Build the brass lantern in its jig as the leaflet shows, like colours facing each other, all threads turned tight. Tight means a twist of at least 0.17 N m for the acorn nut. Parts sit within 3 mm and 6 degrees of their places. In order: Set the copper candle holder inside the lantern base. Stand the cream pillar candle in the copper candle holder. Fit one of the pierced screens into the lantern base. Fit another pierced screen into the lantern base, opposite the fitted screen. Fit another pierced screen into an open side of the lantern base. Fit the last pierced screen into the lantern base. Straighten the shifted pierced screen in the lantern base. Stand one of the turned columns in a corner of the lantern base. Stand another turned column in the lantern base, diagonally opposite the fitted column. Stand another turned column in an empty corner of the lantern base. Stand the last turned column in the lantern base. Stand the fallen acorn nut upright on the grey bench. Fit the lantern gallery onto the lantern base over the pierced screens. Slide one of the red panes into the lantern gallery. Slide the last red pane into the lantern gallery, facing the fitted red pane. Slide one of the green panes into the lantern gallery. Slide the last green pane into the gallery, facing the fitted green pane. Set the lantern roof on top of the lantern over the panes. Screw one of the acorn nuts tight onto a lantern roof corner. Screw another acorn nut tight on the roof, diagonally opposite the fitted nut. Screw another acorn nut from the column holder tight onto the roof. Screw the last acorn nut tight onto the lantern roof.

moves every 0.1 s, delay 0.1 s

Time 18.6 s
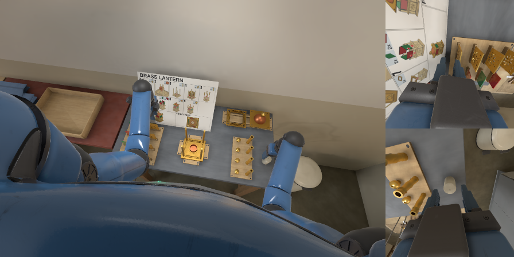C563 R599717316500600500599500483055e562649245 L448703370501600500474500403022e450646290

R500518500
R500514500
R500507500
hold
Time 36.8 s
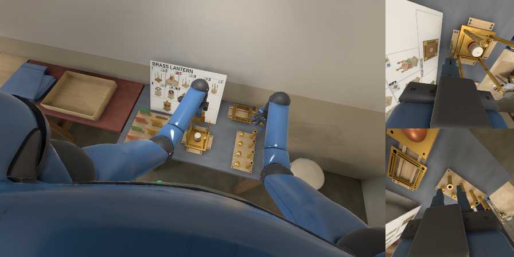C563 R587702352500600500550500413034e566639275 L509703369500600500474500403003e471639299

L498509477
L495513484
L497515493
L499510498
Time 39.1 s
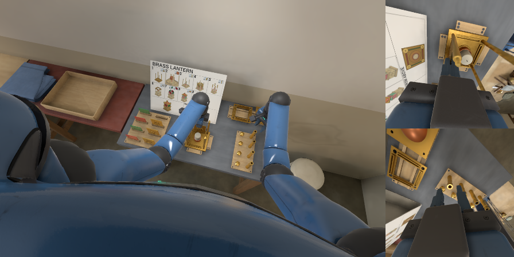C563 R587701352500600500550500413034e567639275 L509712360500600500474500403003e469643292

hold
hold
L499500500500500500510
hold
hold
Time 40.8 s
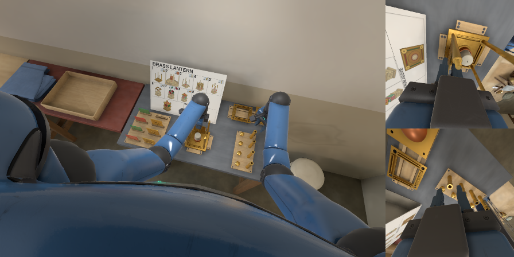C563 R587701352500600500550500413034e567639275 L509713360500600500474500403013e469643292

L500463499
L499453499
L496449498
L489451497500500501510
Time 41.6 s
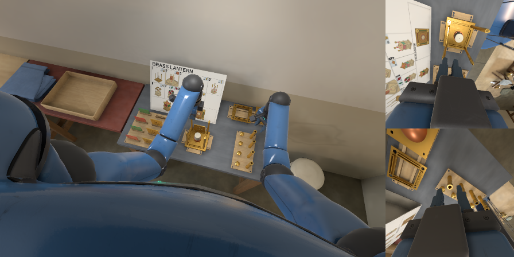C563 R587702352500600500550500413034e566639275 L498683357500600500474500403020e464645288

L451519486
L452519486
L453519486
L453519487
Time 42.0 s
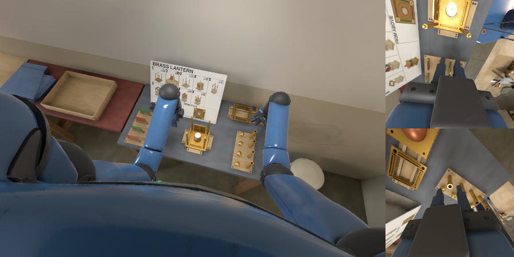C563 R587701352500600500550500413034e567639275 L477690351501600500474500403023e456649276

L452519487
L452519486
L452519486
L455519487
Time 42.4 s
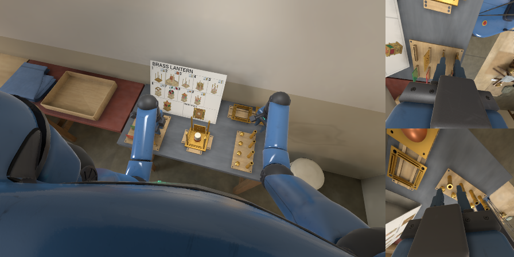C563 R587701352500600500550500413034e567639275 L455699346501600500474500403023e452650266

L467518491
L481517495
L492510498
hold
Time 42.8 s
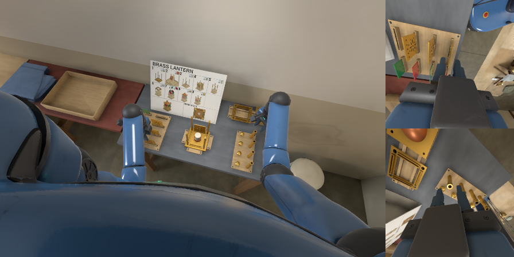C563 R587701352500600500550500413034e567639275 L440707341501600500474500403023e451651262

hold
hold
hold
hold
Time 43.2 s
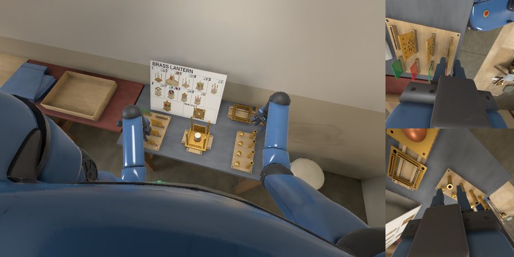C563 R587701352500600500550500413034e567639275 L440708341500600500474500403023e451651262

hold
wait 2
L500506500
L500513500
L500515500
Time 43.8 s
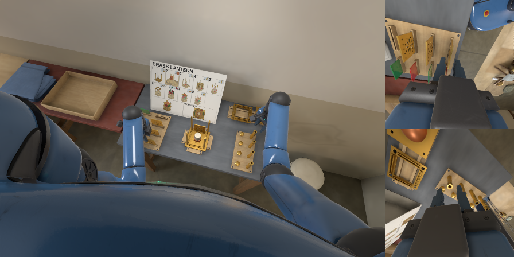C563 R587701352500600500550500413034e567639275 L440710341500600500474500403023e451651262

L500513500
L500508500
hold
hold
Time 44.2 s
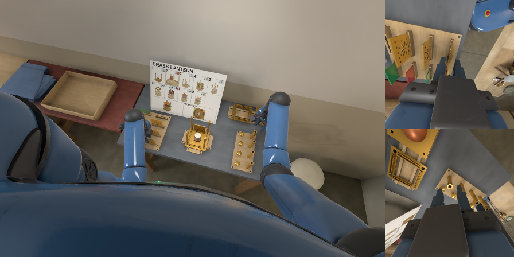C563 R587701352500600500550500413034e567639275 L440714341500600500474500403023e451651262

L500499499500500500478
hold
hold
hold
hold
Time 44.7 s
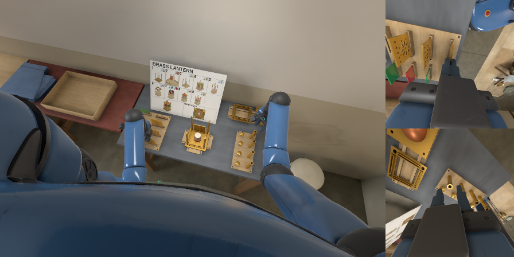C563 R587701352500600500550500413034e567639275 L440714341500600500474500403003e451651262

hold
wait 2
L500490500
L501478500
L509465498
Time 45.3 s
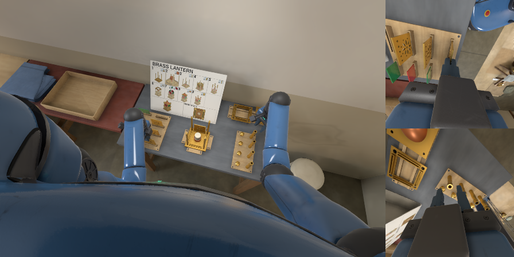C563 R587701352500600500550500413034e567639275 L440711341500600500474500403003e451651262

L519459495
L533471491
L546487488
L551500487
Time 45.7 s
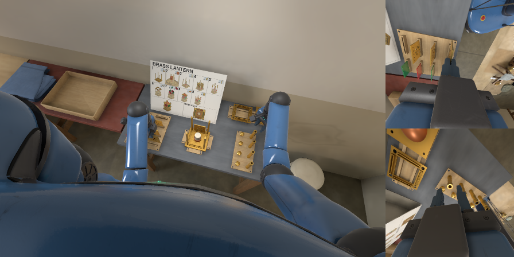C563 R587701352500600500550500413034e567639275 L451698338500600500474500403003e451651260

L552508487
L552512487
L552511488
L552511488
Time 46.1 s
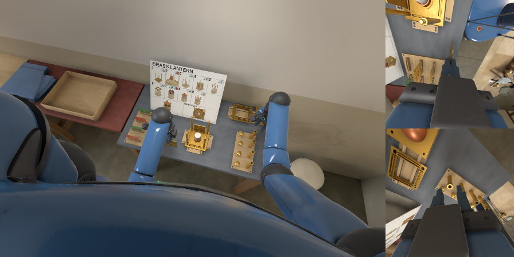C563 R587701352500600500550500413034e567639275 L474701333499600500474500403003e450651257

L552511489
L547510494
L540508501
L530505512
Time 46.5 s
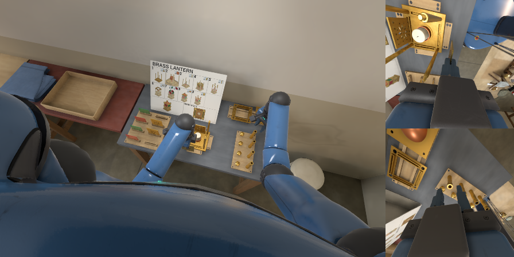C563 R587701352500600500550500413034e567639275 L495705329500600500474500403003e452651261

L520504521
L511507520
L505510514
L502506507
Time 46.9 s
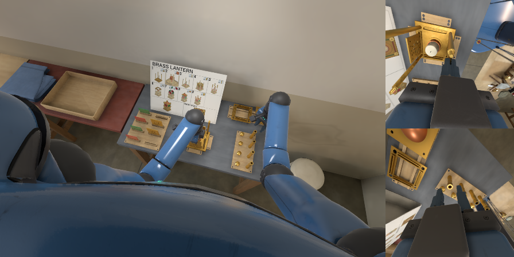C563 R587702352500600500550500413034e567639275 L503708337500600499474499403003e458650270

hold
hold
hold
hold
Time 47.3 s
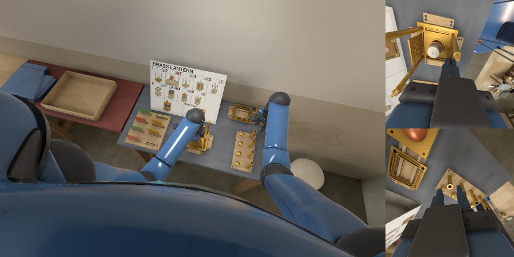C563 R587701352500600500550500413034e567639275 L503709338500600500474500403003e459650272

hold
hold
hold
L500501500
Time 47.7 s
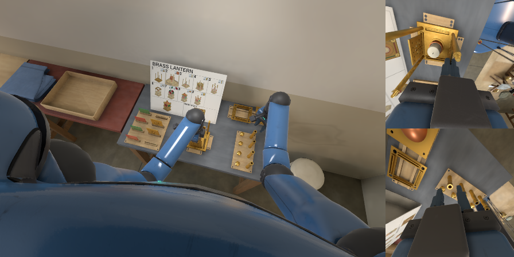C563 R587701352500600500550500413034e567639275 L503709338500600500474500403003e459650271

L500503500501500500500
L500504500
L500504499
L500504499
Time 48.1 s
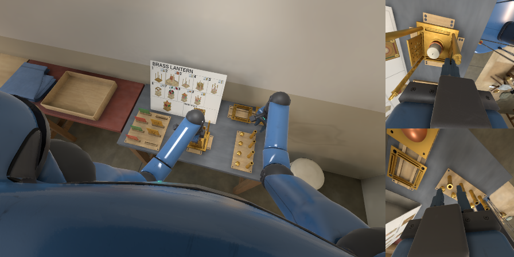C563 R587701352500600500550500413034e567639275 L503711338500600501474501403003e459650271

L500504500
L500504500
L500504500
hold
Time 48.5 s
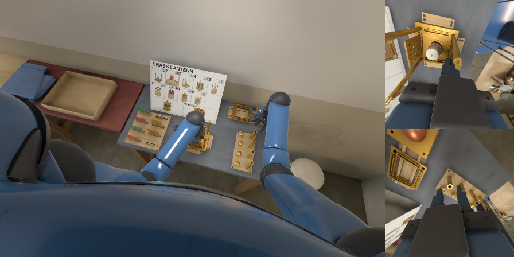C563 R587701352500600500550500413034e567639275 L503713338500600501474501403003e459650271

L500501500500500500510
hold
hold
hold
hold
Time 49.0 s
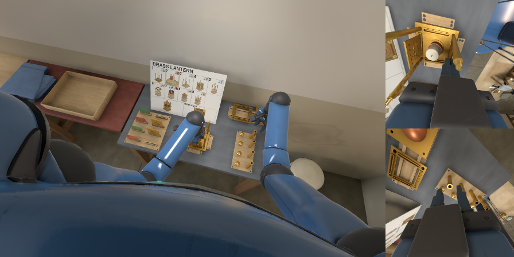C563 R587701352500600500550500413034e567639275 L503713338500600500474501403007e459650271

hold
hold
hold
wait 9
L500489500
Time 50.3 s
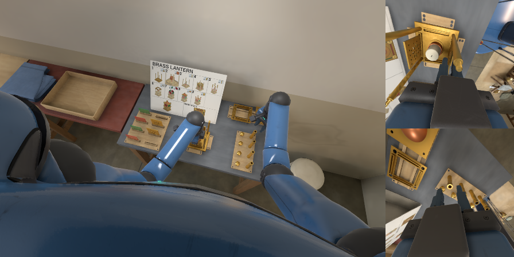C563 R587701352500600500550500413034e567639275 L503714338500600501474501403013e459650271

L500477500
L500463500502500499500
L499452500504500498500
L495448501504500497500
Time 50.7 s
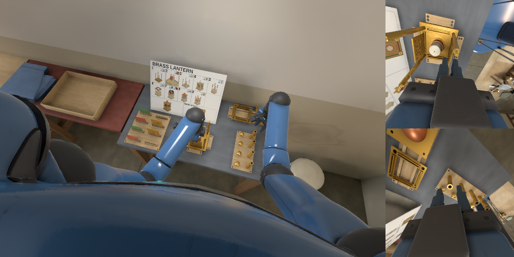C563 R587701352500600500550500413034e567639275 L503704338501600502474502403013e458650270

L489451504503500497509
L474468509
L459488513
L452507514499500501500
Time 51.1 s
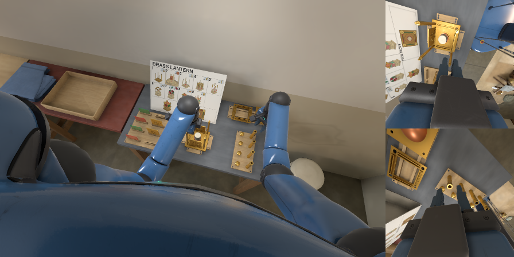C563 R587701352500600500550500413034e567639275 L497684340505600507474508404013e457650270

L451518514499500502500
L451522514499500502500
L450523514498500502500
L450523514498500502500
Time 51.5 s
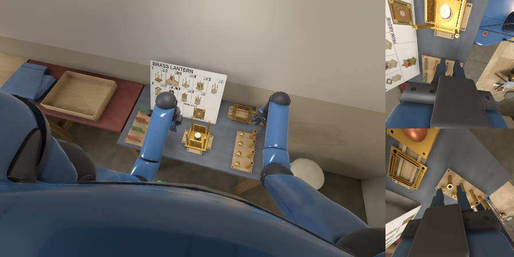C563 R587701352500600500550500413034e567639275 L476690346504600505474506404022e454650268

L451523514498500502500
L451524514498500502500
L453523514499500502500
L465521510499500502500
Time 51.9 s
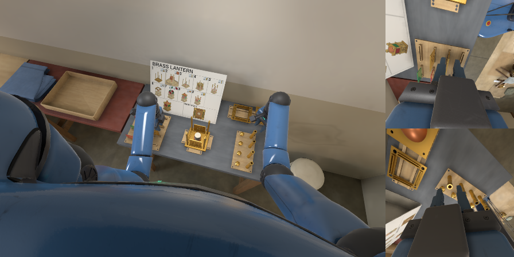C563 R587701352500600500550500413034e567639275 L454700353502600501474502404022e452650272

L479519505
L491511502
hold
L500500500
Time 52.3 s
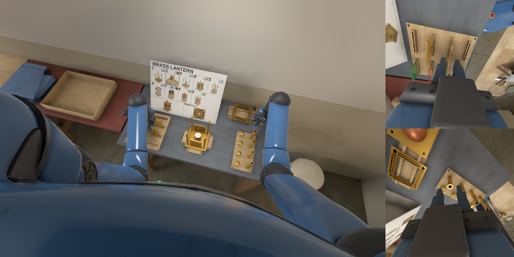C563 R587701352500600500550500413034e567639275 L444708356501600500474500404022e450649276

hold
hold
hold
L500500500
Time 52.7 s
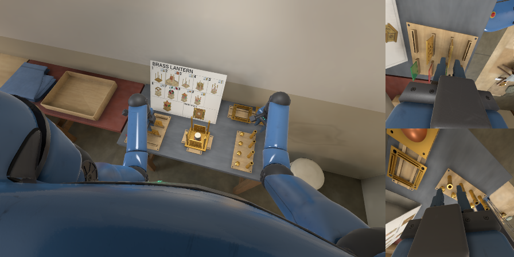C563 R587701352500600500550500413034e567639275 L444708356500600500474500404022e450649276

L501500500
hold
L500500500
hold
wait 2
